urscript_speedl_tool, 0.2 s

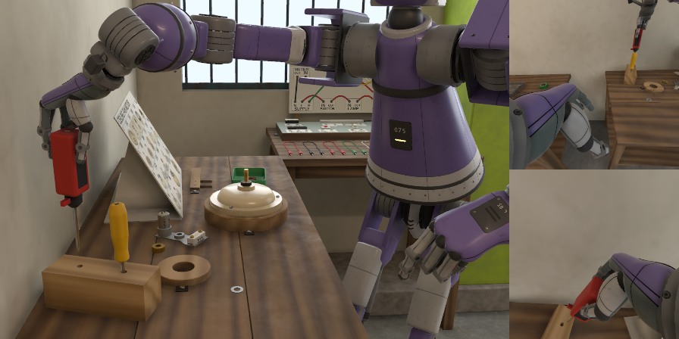R -313 228 843, -10 99 -2, -94 -9 33, 36, tips 17 14 124, 21 64 126, 6 65 124, -10 43 55. L 237 321 628, -18 87 46, 92 -1 38, 48, tips 15 -4 124, 15 -89 125, 6 -43 74, -10 -40 66. Base. Camera 509, 0 29 96, 100 -1 0

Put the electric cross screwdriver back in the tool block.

speedl(in_tool([0.000, 0.000, 0.000, 0.00, 0.00, 0.00]), a=5) # right
rq_move(200) # right
set_thumb([0.000, 0.000, 0.000]) # right
set_index([0.000, 0.000, 0.000]) # right
set_middle([0.000, 0.000, 0.000]) # right
set_ring([0.000, 0.000, 0.000]) # right
speedl(in_tool([0.000, 0.000, 0.000, 0.00, 0.00, 0.00]), a=5) # left
rq_move(129) # left
set_thumb([0.000, 0.000, 0.000]) # left
set_index([0.000, 0.000, 0.000]) # left
set_middle([0.000, 0.000, 0.000]) # left
set_ring([0.000, 0.000, 0.000]) # left
set_base([0.000, 0.000, 0.00])
